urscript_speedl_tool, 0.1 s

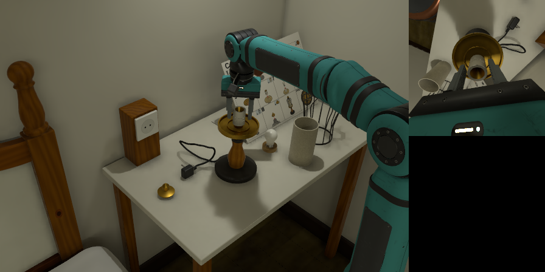R 112 718 1086, 1 100 0, -99 1 11, 50. Camera 938, 0 59 81, 100 -1 0

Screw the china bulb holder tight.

speedl(in_tool([0.000, 0.000, 0.000, -0.04, -0.03, -0.02]), a=5)
rq_move(139)
